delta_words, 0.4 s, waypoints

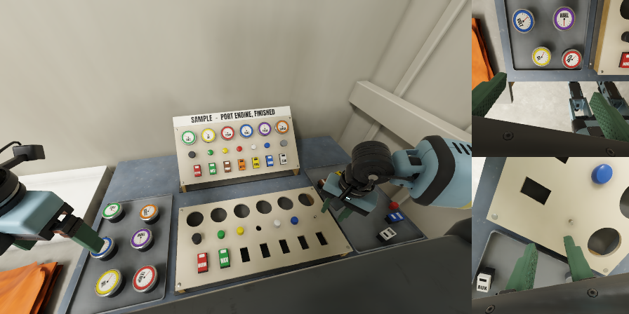R 282 472 260, -1 100 0, -79 0 61, 36. L -295 311 115, 1 100 -1, 100 -1 -4, 110. Base. Head -11 44. Camera 1431, 0 69 72, 100 0 0

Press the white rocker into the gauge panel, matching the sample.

R right 158 down 9 near 38 cw 23 L right 0 B500500500 E500500
